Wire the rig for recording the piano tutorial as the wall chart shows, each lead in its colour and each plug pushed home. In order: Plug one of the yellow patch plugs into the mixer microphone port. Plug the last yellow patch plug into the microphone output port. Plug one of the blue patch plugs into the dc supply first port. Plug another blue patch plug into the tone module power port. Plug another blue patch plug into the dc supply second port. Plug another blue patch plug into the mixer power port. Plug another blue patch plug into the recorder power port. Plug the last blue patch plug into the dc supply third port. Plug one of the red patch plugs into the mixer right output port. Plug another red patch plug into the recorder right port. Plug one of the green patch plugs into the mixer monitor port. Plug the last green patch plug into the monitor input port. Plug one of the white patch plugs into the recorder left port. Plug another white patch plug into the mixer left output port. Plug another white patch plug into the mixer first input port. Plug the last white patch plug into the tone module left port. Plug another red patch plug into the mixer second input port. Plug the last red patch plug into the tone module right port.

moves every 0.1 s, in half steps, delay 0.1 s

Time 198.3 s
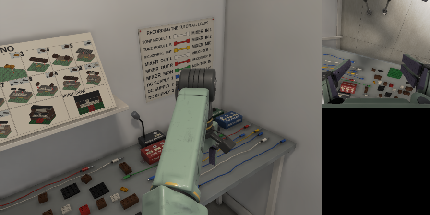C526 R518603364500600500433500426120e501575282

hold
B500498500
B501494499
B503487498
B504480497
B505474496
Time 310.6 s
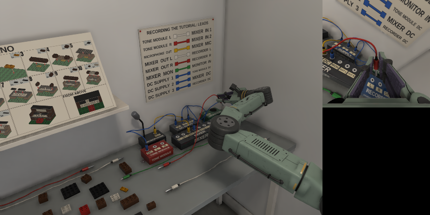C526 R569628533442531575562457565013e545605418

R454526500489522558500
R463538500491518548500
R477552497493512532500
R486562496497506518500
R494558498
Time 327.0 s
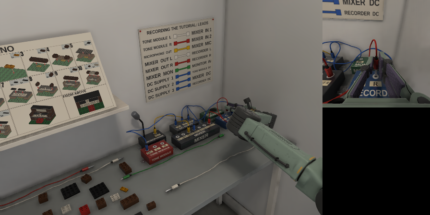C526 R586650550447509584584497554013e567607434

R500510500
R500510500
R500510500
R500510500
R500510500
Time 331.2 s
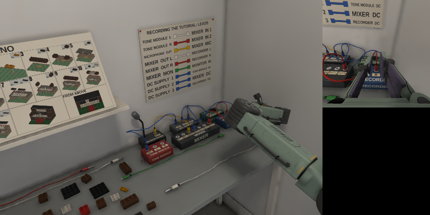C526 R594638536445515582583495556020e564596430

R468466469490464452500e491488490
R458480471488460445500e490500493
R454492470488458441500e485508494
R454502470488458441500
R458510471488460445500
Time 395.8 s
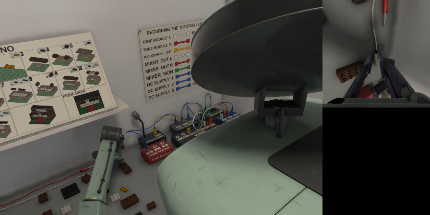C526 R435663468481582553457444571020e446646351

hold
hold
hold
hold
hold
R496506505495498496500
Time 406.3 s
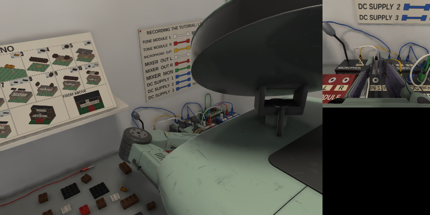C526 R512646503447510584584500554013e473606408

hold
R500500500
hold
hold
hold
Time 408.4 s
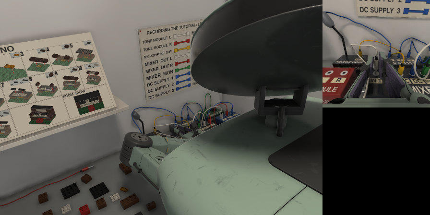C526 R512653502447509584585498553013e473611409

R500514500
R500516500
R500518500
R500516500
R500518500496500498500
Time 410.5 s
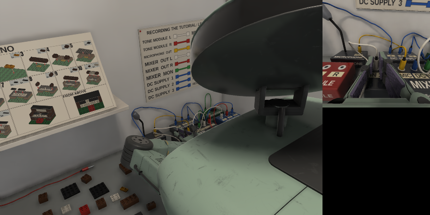C526 R512658503447511584584498553013e473615409

R502498496498500499507
hold
hold
hold
R504498495
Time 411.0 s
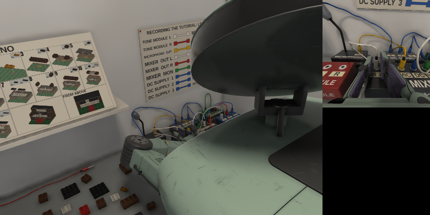C526 R512657502447512584585498553020e473614409

R507494488
R515482476
R520470467
R526450459
R529434458500500500500
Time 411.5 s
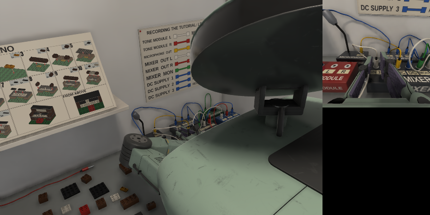C526 R516653497447512584585498553020e472612409

R527420457501504498500
R525414456505508493500
R516428463511516485500
R505448472515526476500e447484436
R496464479522538468500e426504408
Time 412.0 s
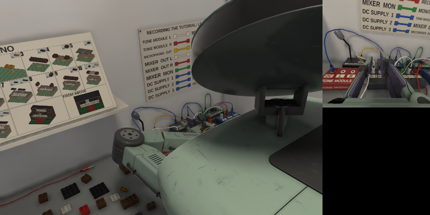C526 R522633486456512589589489545020e468603403

R491478481526544463500e416528386
R488486482528546460500
R488490482526548459500
R487492479528550460500
R486496477528550460500
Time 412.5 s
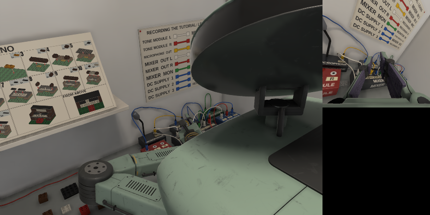C526 R519628481496499600587451503020e448612375

R486500477527548461500
R486502477524548464500e510660389
R486508477515546476500e525636409
R485516479504540491500
R487522479491534507500
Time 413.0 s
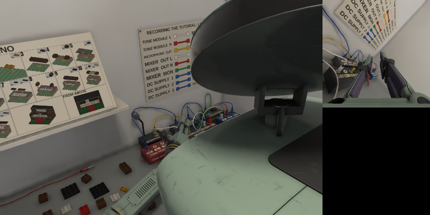C526 R516628475532477592562432461020e445646345

R488522482483530521500
R488522482479528530500
R488524482474528535500
R487526484470526541500
R491526485466524544500e484362513
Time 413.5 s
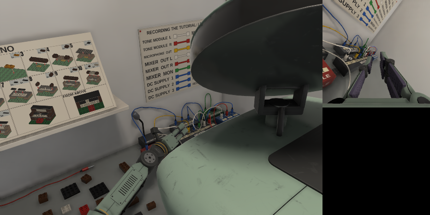C526 R513633470558503582566439456020e443638336

R491524485461524546500e497344529
R490526487457524549500e509342541
R492524488457522549500
R494524489457520549500
R492524488457522551500e537398572
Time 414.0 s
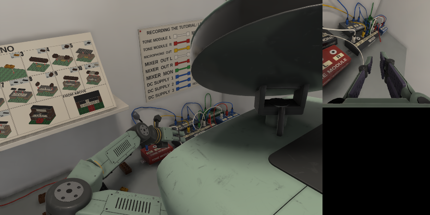C526 R510640466560555558580456459020e443600344

R490524487456522553500e532440583
R490524487456520553500e530468593
R490524487456520553500e533484603
R490524487453522554500e536500611
R488526488456522553500e540514612
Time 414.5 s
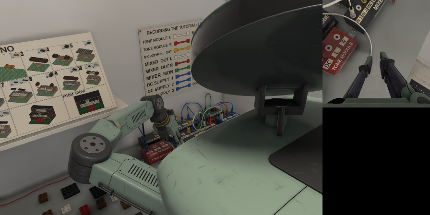C526 R508646462531593518587479455020e452584365

R491530490462518545500e536528600
R493538491470514535500e532524579
R496546494479510524500e524520556
R497550497489506517500e516514535
R499542497e506512516
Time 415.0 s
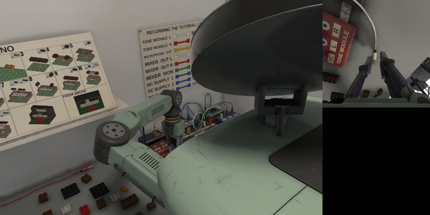C526 R505655460500599489585494447020e460589387

R501530498499502502500
hold
R502504501
hold
hold
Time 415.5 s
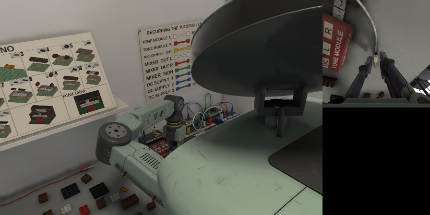C526 R505660460498599488584495446020e461591390

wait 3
R499512497
R497524497500502500500
R497540497502504501500
R499544497502504501500
R499536497
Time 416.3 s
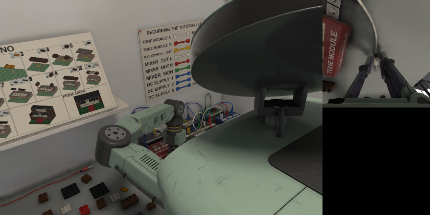C526 R505666459497599489583496445020e460593390

R500518500500500500487
R500508500
hold
hold
hold
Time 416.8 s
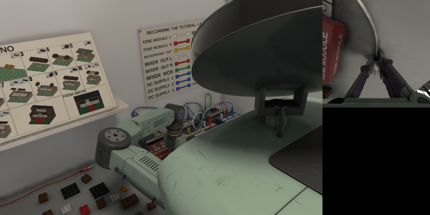C526 R505670459497599489583496445014e460595390

hold
hold
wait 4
R500496500
R500488500
R500466500
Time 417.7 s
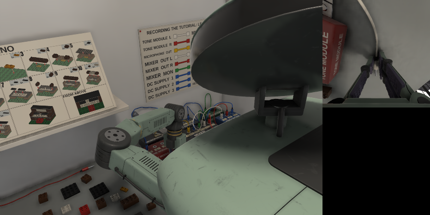C526 R505669459497599489583496445013e460595390

R500444500
R500424500502500496500
R500416500503498493500
R498418499510492482500
R499432497515486469500
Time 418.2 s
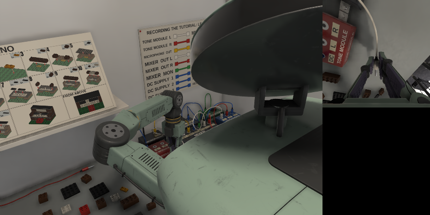C526 R505652459501600491584494446013e460588387

R497448497521480455500
R497460497526476444500
R498464495529474436500
R498462495532472435500
R498464495531472437500
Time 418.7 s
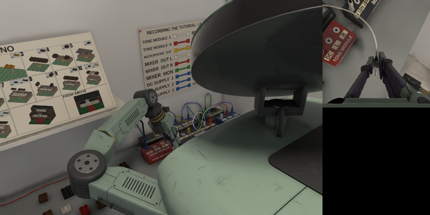C526 R505639458544588517584466458013e448598367

R498464495530474439500
R497464497530476439500
R495462496531474437500
R495462496531474437500
R493462495531472437500
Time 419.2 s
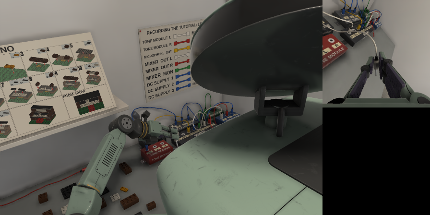C526 R504629457574545551565434463013e442628344

R493462497531472437500
R491462496531474437500
R490462498529474441500
R489464500526474448500
R488464502521472455500
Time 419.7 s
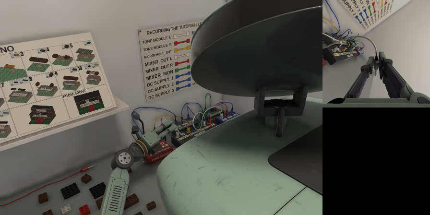C526 R501619456567487573533417455013e454664330

R485464505515470459500
R480462507510468467500
R478466510505468474500
R478476517501468477500
R477488523499468478500
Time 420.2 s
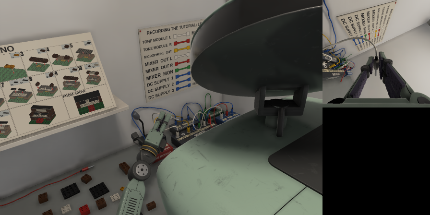C526 R496609458536462585519413454013e459671325

R477498529498468480500
R478510532498470484500
R479518535493470497500
R481524535486468512500
R484526532477466529500
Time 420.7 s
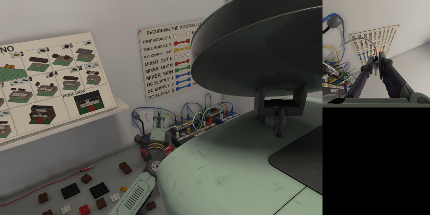C526 R491611466507463593521410462013e446645328

R487530531469466543500
R489530532464468554500
R489530530463470556500
R490530528464470554500
R491528527465470552500e528394573
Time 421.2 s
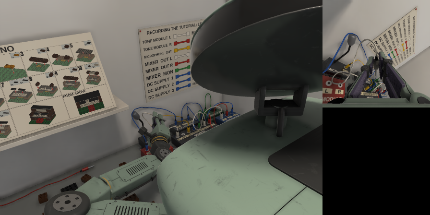C526 R487619474489488599564423498013e442607341

R491528527465468552500e521442574
R488530528464468554500e519476579
R488532528461468555500e517496583
R491534527462470554500e519510588
R493538523469474548500e525506589
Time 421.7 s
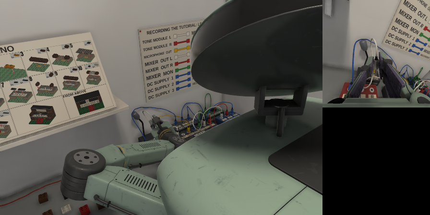C526 R484627481463508592587468538013e448592360

R494546519474478541500e522518581
R497556512482484527500e508544558
R500562504490490513500
R502558501496496505500
R502548501
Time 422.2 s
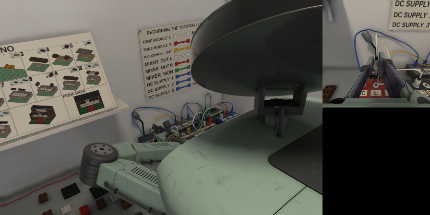C526 R483641484447511584584500554013e452599378

R501532498
R501520498
R500508500
hold
hold
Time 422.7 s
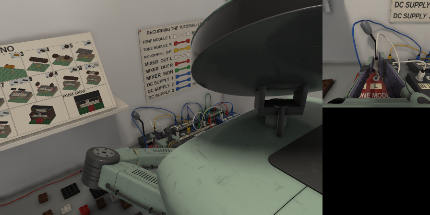C526 R483647484447511584584500554013e452604380

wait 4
R500502500502500501500
R501506498
R501510498504500500500
R503512499
R500512500503500499500
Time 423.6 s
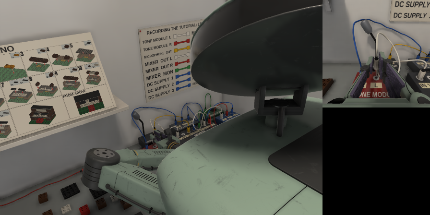C526 R483648484447510584584499554013e452605380

R500510500
R500510500
R500510500
R499510502
R500510500
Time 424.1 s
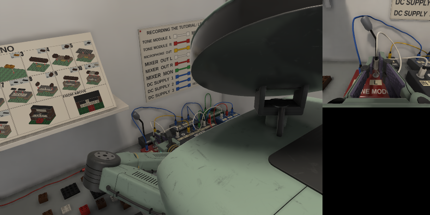C526 R483651484447509584584498554013e452608381

R500510500
R500510500
R500512500
R500514500
R500516500
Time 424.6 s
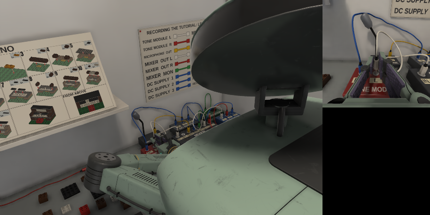C526 R483653484447508584584498554013e452609382

R500516500
R500514500
R500518500
R497522501
R497524501495500496500
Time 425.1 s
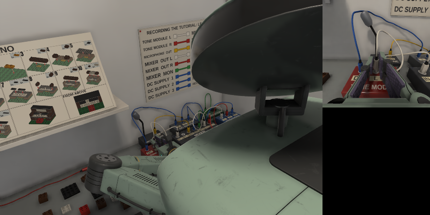C526 R483655484447507584584498554013e452611382

R497526501493500495500
R500524500493500497500
R500520500
R500520500494500498500
R498524499493500495500
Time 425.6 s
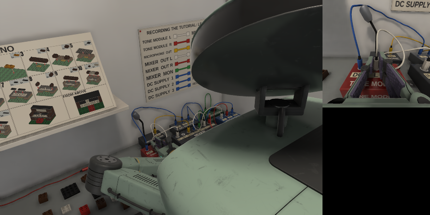C526 R483657484447509584584498554013e452612383

R498526499
R499504502500500500500
R500504500496500498500
hold
hold
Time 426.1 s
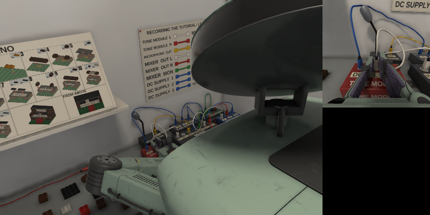C526 R483657484447509584584498554013e452612382

hold
hold
R501502498496500498500
R501500498496500498510
R499500497496500498507
hold
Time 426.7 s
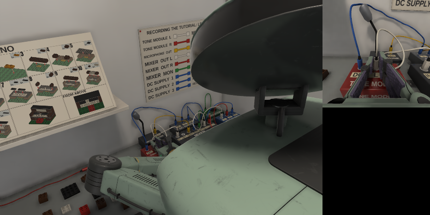C526 R483657484447511584584498554014e452612382

R500498500
hold
R504496495
R507494488
R514484478
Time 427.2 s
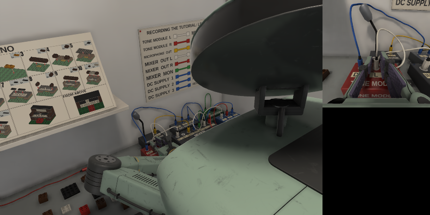C526 R484657484447512584584498554020e451611382

R520472469
R525452461
R528432455
R521418455502498496500
R508416460502496490500
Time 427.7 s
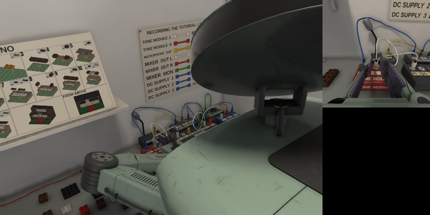C526 R489647475447512584585498553020e450605378

R476428470505492478500
R445444481507488464500
R410464488510482450500e470520407
R389482490512478440500
R384498482511478437500
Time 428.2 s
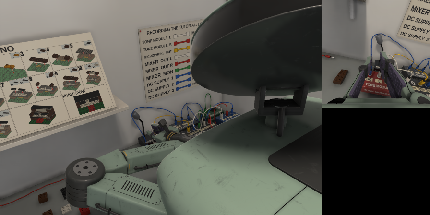C526 R480630468444523580576475560020e445602361

R392510472510480439500
R399524457513478438500
R400538445513476434500
R411550432513478434500
R425556425512478436500e519578397
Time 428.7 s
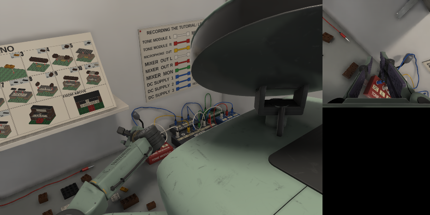C526 R451635459449547572534434567020e441620335

R438562422511478437500e528574403
R445564425510478441500
R443558439508482449500
R433550459508484456500
R418534489503490471500
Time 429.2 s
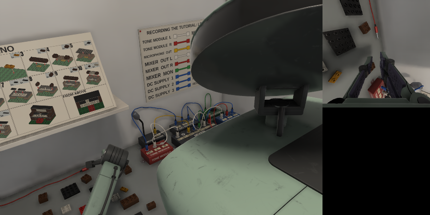C526 R434650440467564570482423561020e449640312

R408520518500496485500
R406512537497498492500
R416512545493498495500e475472559
R432518547485500494500
R448526547480500491500
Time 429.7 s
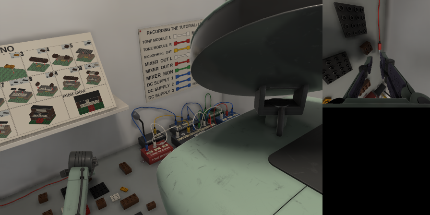C526 R411656444475569568466428560020e447641318

R464526544478500491500
R476524536480500491500
R485516524483500493500
R491512516489498495500
hold
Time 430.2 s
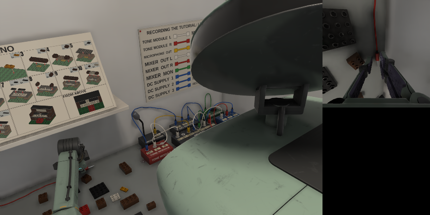C526 R402663454482582555460443572020e442633337

hold
R500500500
hold
hold
hold
hold
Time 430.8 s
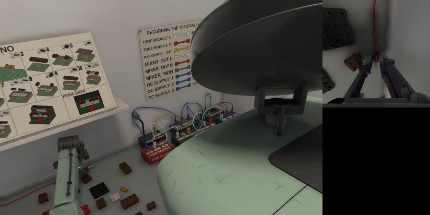C526 R401663455482583553459445573020e442632339

hold
R498504506494498498500
R495508511492494494500
R495512517484494491500
R493516517479494487500
R491514516476496485500
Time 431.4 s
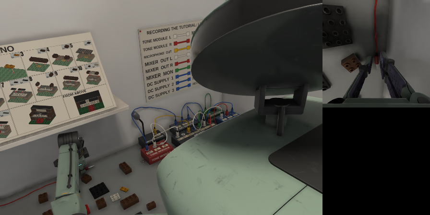C526 R401665458485588545454453576020e442630345

R491516511474498485500
R493512510474500485500
R496512509476500485500
R497510507478500486500
R498508506476500485500
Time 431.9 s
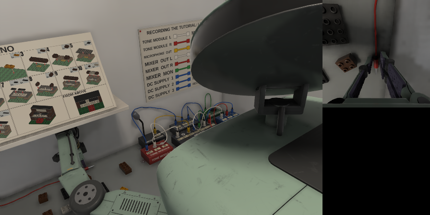C526 R399669461498597524448478583020e445623366

R497504503479500489500
R499504502485500494487
hold
hold
R498500499500498500500
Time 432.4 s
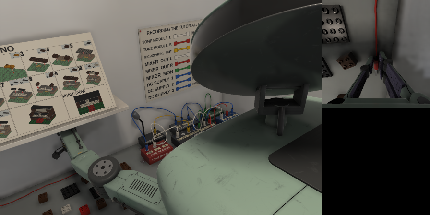C526 R399670461505599511447493585014e453617385

hold
hold
hold
hold
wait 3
R499500502505500504500
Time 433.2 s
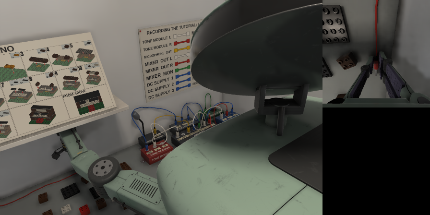C526 R398670461505599511447493584013e453617385

R499496502513500510500
R497492501525500517500
R497486501535500521500e457522376
R499488502529502514500
R502492501
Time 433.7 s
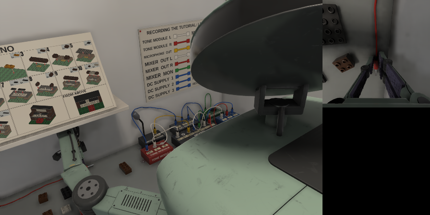C526 R398668462494596527448474582013e445622367

hold
R500500500500500500500
hold
R500500500502500501500
R499490502517500511500
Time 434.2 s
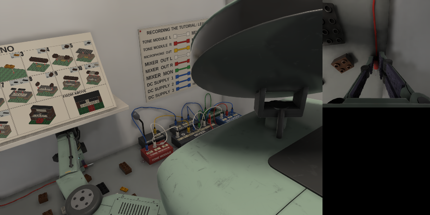C526 R398667462492594533450468580013e444622362

R497474503537500524500
R499462502549500529500
R508456506547500528500
R528460512538500523500
R548466516531500520500
